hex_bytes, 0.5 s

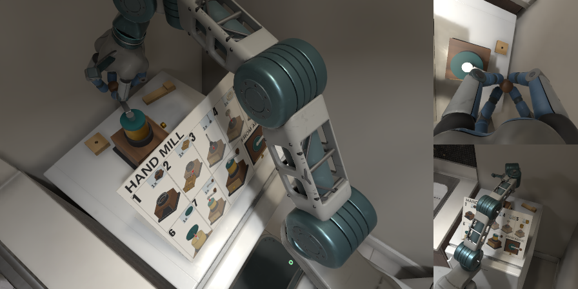R -223 495 431, -42 91 2, -32 -17 93, 22, tips 0 -19 157, 21 0 158, 0 22 157, -22 0 157. Base. Camera 696, 4 87 49, 100 -5 0

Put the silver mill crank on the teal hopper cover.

8A67B88368208117B4F4080080080080280D7FE8008008007F180D801800800800
